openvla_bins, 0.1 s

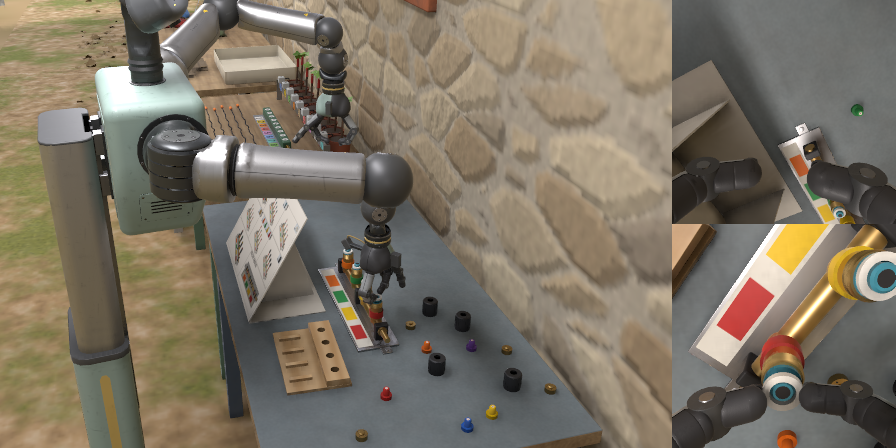R 94 169 1679, 1 88 47, 54 -40 74, 17, tips 0 -19 129, 23 82 143, 0 16 131, -23 83 143. L -6 -218 1973, 1 89 45, 96 12 -24, 24, tips 0 22 129, 23 -102 129, 0 -20 130, -23 -102 129. Base. Camera 1006, 0 -89 -45

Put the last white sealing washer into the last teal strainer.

128 129 129 128 128 128 5 128 128 128 128 128 128 128 128 128 128 128 128 128 128 128 128 128 128 49 128 128 128 128 128 128 128 128 128 128 128 128 128 128 128
